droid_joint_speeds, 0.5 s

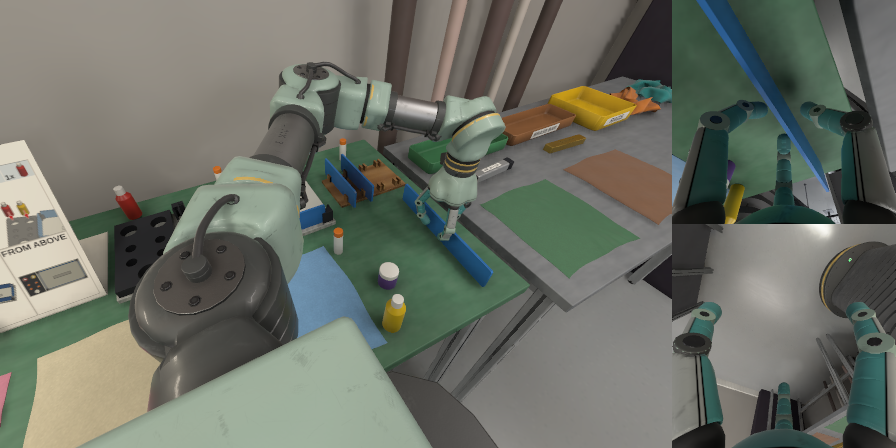R joints 107 8 70 110 24 125 -76, 264 -537 250, 0 0 -100, 0 100 0, 142, tips 0 -82 147, 71 41 147, -71 41 147. L joints 94 60 -102 95 -119 97 2, 495 391 40, -1 0 -100, 100 -4 -1, 44, tips 0 30 147, 26 -15 146, -26 -15 146. Torso joints 340. Base. Head 62 45. Camera 64 73 527, 33 62 -71, 88 -47 0

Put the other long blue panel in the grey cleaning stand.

[0.00, 0.00, 0.00, 0.00, 0.00, 0.00, 0.00, 0.00, 0.000, 0.000, 0.000, 0.000, 0.000, 0.000, 0.000, 0.000, 0.000, 0.00, 0.00, 0.00, 0.00, 0.00, 0.00, -0.01, 0.70, 0.000, -0.004, 0.000, -0.002, 0.002, 0.000, 0.002, 0.003, 0.000, 0.000, 0.000, 0.000, 0.000, 0.00, 0.00]
